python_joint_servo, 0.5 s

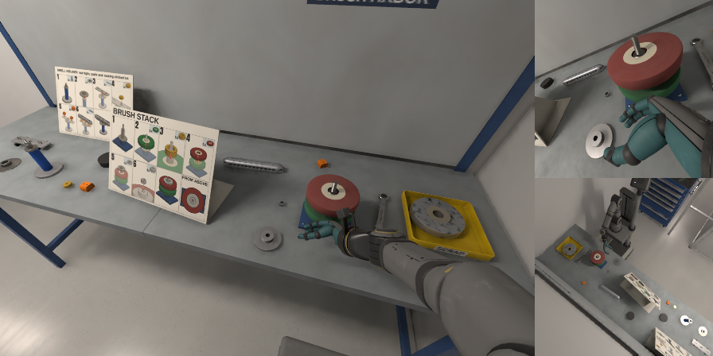R joints -5 -7 2 143 82 33 -14, 387 181 106, -5 89 -45, 85 -20 -49, 44, tips 13 11 104, 18 68 105, 3 68 105. Torso joints 527. Base. Head 16 43. Camera 19 181 625, 71 20 -68, 27 -96 0
arm.servo_j([-0.086, -0.123, 0.030, 2.492, 1.433, 0.575, -0.251])
arm.gripper.move(0.044)
arm.move_thumb(0.013, 0.011, 0.104)
arm.move_index(0.018, 0.068, 0.105)
arm.move_middle(0.003, 0.068, 0.105)
torso.move(0.527)
base.move(0.000, 0.000, 0.000)
head.move(0.272, 0.747)

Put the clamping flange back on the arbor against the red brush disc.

arm.servo_j([-0.156, 0.125, 0.087, 2.284, 1.540, 0.605, -0.930])
arm.move_thumb(0.013, 0.010, 0.104)
head.move(0.269, 0.747)
